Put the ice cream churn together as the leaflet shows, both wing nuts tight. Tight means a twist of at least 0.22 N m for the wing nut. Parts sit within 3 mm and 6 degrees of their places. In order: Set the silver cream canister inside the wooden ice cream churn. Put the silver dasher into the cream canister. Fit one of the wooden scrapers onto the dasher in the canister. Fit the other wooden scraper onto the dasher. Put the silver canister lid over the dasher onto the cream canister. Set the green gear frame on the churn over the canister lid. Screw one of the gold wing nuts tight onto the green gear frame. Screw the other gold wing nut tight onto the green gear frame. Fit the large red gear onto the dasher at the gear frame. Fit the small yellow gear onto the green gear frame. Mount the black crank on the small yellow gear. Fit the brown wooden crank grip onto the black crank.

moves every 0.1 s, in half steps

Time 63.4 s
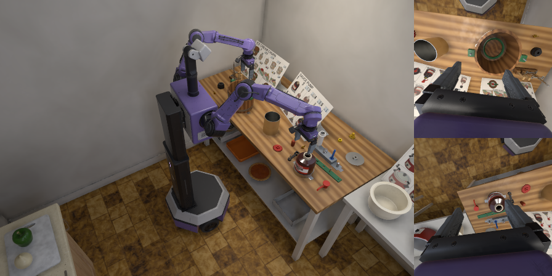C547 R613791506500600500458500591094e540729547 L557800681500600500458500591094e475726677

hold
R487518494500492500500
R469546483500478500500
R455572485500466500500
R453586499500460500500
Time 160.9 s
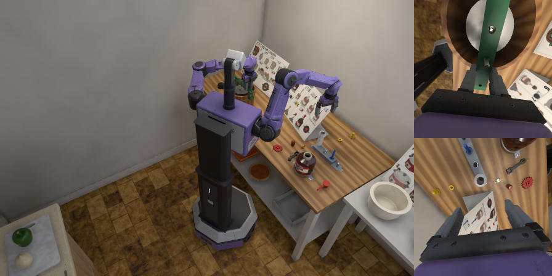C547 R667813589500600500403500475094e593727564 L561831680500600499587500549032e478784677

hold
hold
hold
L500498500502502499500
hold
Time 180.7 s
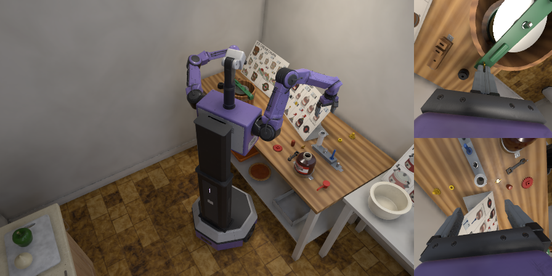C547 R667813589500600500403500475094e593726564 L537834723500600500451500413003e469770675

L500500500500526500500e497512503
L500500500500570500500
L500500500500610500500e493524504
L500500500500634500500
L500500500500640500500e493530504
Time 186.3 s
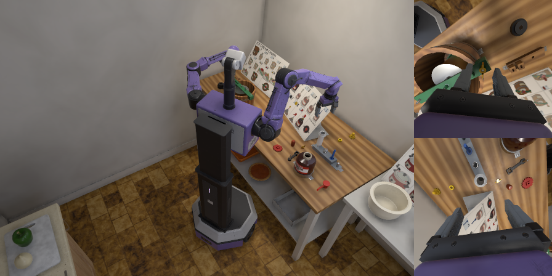C547 R667813589500600500403500475094e593726564 L537835723500600500509500600047e467784677

L499498498500356500500e499480498
L499500498500358500500
L500500500500358500500e501478497
L500498500500358500500
L500500500500356500500e501480497
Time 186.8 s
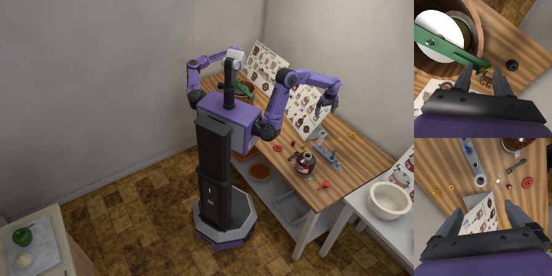C547 R667812589500600500403500475094e593726564 L537834723500600500419500558047e467779676

L500500500500356500500
L500500500500356500500
L500500500500356500500e503476495
L500498500500358500500
L500498500499358498500e503482497
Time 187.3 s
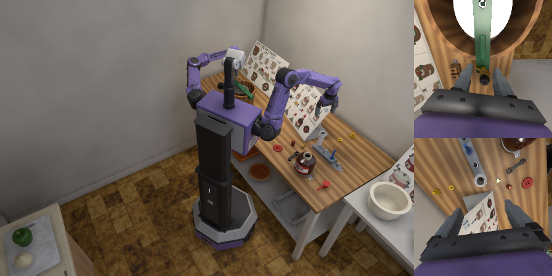C547 R667813589500600500403500475094e593726564 L537835723499600500409499459047e468774675

L500498500500364500500
L500500500500402500500
hold
hold
L500498500502496499460
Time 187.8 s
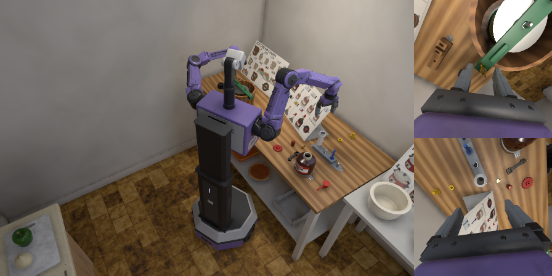C547 R667813589500600500403500475094e593726564 L537835723500600500451499413047e469771675

L498500501500500500460
L498500501500500500471
hold
L500500500500508500500
L500500500500546500500e494512502
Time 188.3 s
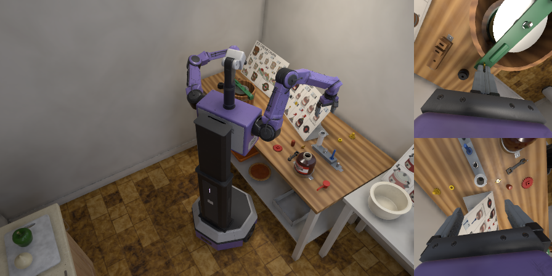C547 R667813589500600500403500475094e593726564 L537834723500600500450500413003e469771675

L500500500500592500500
L500500500500626500500e491528505
L500500500500638500500
L500500500500642500500
L500500500500642500500e495526504
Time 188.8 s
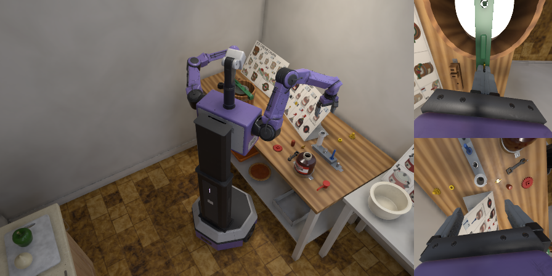C547 R667813589500600500403500475094e593726564 L537835723500600500403500476003e468775676

L500500500500644500500
L500500500500644500500
L500500500500644500500e497528503
L498498501500644500500
L498498501500644500500
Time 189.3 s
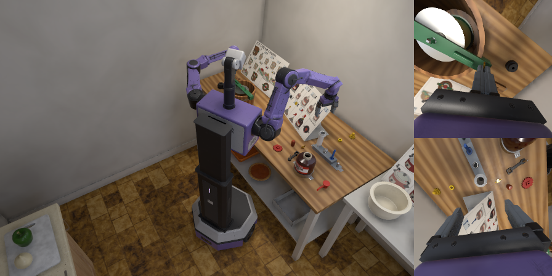C547 R667813589500600500403500475094e593726565 L537835723500600500430500572003e467781676

L498498501500644500500e501522502
L498498501500644500500
L498498501500642500500e501528502
L498498501500642500500
L498498501500642500500
